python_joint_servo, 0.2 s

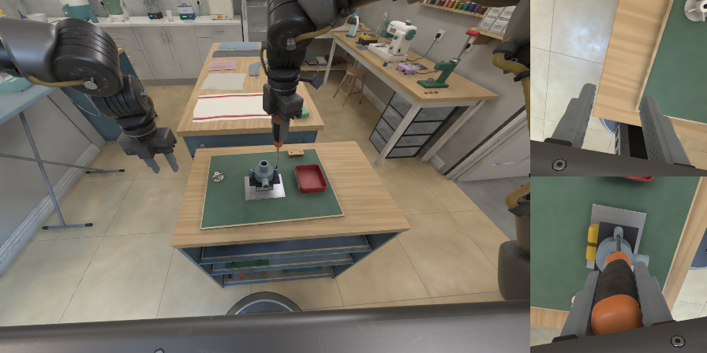R joints 133 0 -130 88 -52 45 -119, 544 -60 264, 0 0 -100, -90 -44 0, 29. L joints 125 35 -121 113 -70 22 -13, 489 272 193, 0 0 -100, 6 -100 0, 43. Torso joints 737. Base. Head -2 50. Camera 127 -3 569, 65 -3 -76, -4 -100 0
right.servo_j([2.327, -0.004, -2.267, 1.529, -0.905, 0.779, -2.072])
right.gripper.move(0.029)
left.servo_j([2.180, 0.613, -2.115, 1.970, -1.229, 0.386, -0.227])
left.gripper.move(0.043)
torso.move(0.737)
base.move(0.000, 0.000, 0.000)
head.move(-0.041, 0.869)

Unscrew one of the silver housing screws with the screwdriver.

right.servo_j([2.307, 0.009, -2.211, 1.512, -0.989, 0.767, -1.798])
right.gripper.move(0.000)
left.servo_j([2.181, 0.615, -2.115, 1.972, -1.229, 0.386, -0.225])
